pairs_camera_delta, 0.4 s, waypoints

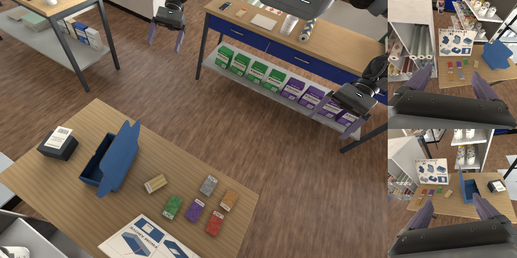R -112 -309 692, -29 96 4, -96 -29 5, 94. L 411 -14 575, -65 75 11, -69 -65 32, 94. Base. Camera 944, 12 -53 -84

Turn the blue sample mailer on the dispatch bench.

R: position x=-11 y=+50 z=+79 | L: position x=-11 y=+50 z=+79 rotation rx=-0.1 ry=+0.0 rz=+0.0
